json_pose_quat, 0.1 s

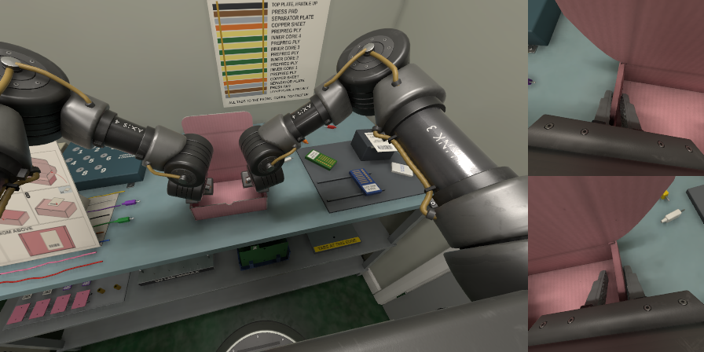R 579 -73 33, 62 0 -79, 3 -100 2, 30. L 569 135 38, 59 16 -79, 1 -98 -19, 17. Base. Head -10 47. Camera 125 -13 540, 67 -12 -73, -17 -98 0
{"right": {"position": [0.579, -0.073, 0.033], "rotation": [0.005, 0.945, 0.016, 0.327], "gripper": 0.030}, "left": {"position": [0.569, 0.135, 0.038], "rotation": [0.093, -0.945, 0.024, -0.312], "gripper": 0.017}, "base": [0.000, 0.000, 0.000], "head": [-0.175, 0.820]}

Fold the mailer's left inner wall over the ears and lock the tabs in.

{"right": {"position": [0.582, -0.073, 0.026], "rotation": [0.004, 0.940, 0.013, 0.341]}, "left": {"position": [0.572, 0.135, 0.035], "rotation": [0.100, -0.944, 0.022, -0.314], "gripper": 0.011}}
